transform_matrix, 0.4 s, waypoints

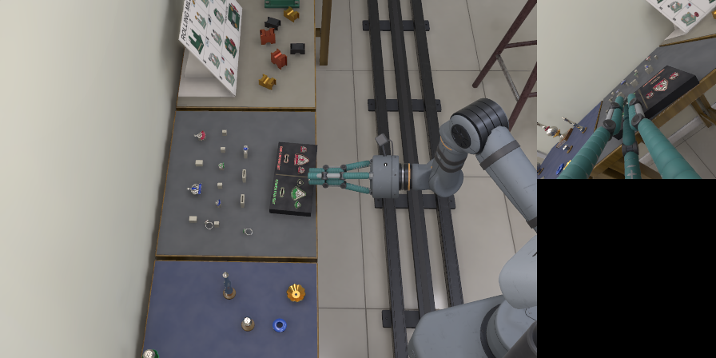R 566 263 58, 33 94 -12, 94 -34 -1, 11. Base. Camera -232 526 1345, 53 -10 -84, -23 -97 -3
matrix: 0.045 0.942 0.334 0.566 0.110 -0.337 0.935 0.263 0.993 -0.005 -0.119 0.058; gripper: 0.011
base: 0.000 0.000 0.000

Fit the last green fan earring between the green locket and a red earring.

matrix: 0.428 0.837 0.342 0.573 -0.211 -0.275 0.938 0.278 0.879 -0.474 0.059 0.051; gripper: 0.008
